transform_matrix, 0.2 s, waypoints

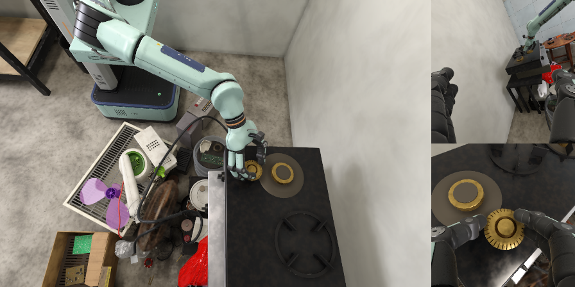R 683 -780 784, 43 -50 -75, -66 -74 11, 51, tips 0 -38 176, 15 26 175, -15 46 178. L 556 38 1012, 39 -92 -7, -86 -34 -38, 152, tips 0 92 177, 15 -91 178, -15 -91 178. Camera 533 -1012 1481, 2 41 -91, 100 5 5
right matrix: 0.611 -0.663 0.433 0.683 -0.447 -0.740 -0.502 -0.780 0.653 0.113 -0.749 0.784; gripper: 0.051; thumb: 0.000 -0.038 0.176; index: 0.015 0.026 0.175; middle: -0.015 0.046 0.178
left matrix: -0.328 -0.859 0.392 0.556 -0.210 -0.339 -0.917 0.038 0.921 -0.384 -0.069 1.012; gripper: 0.152; thumb: 0.000 0.092 0.177; index: 0.015 -0.091 0.178; middle: -0.015 -0.091 0.178

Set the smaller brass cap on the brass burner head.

right matrix: 0.629 -0.629 0.457 0.736 -0.417 -0.769 -0.484 -0.775 0.656 0.114 -0.746 0.783; gripper: 0.035; thumb: 0.000 -0.022 0.172; index: 0.015 0.023 0.175; middle: -0.015 0.022 0.174
left matrix: -0.328 -0.860 0.392 0.557 -0.210 -0.338 -0.918 0.037 0.921 -0.383 -0.070 1.011
